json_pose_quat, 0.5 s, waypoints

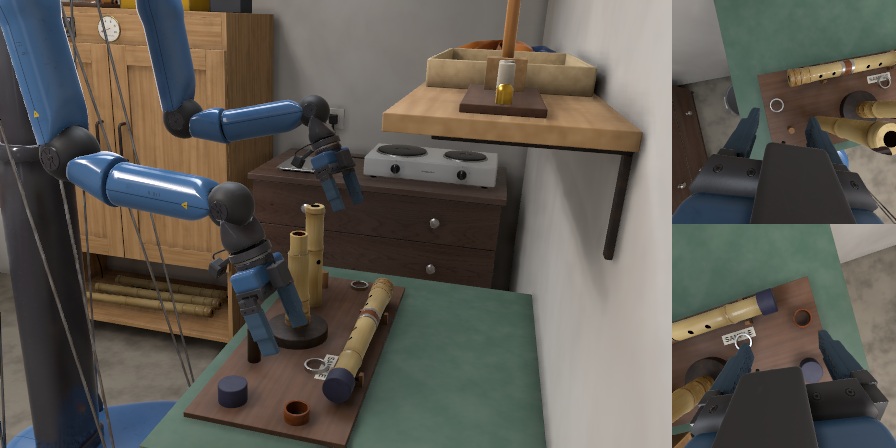R 561 -273 133, 42 -5 -91, -12 -99 0, 94. L 546 204 218, 45 -18 -88, -37 -93 0, 67. Base. Camera 854 -1107 623, -23 92 -32, 97 26 4
{"right": {"position": [0.561, -0.273, 0.133], "rotation": [0.013, 0.974, -0.058, 0.217], "gripper": 0.094}, "left": {"position": [0.546, 0.204, 0.218], "rotation": [0.048, 0.951, -0.182, 0.244], "gripper": 0.067}, "base": [0.000, 0.000, 0.000]}

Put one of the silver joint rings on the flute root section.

{"right": {"rotation": [0.014, 0.974, -0.058, 0.218]}, "left": {"position": [0.581, 0.201, 0.067], "rotation": [0.016, 0.968, -0.067, 0.240]}}
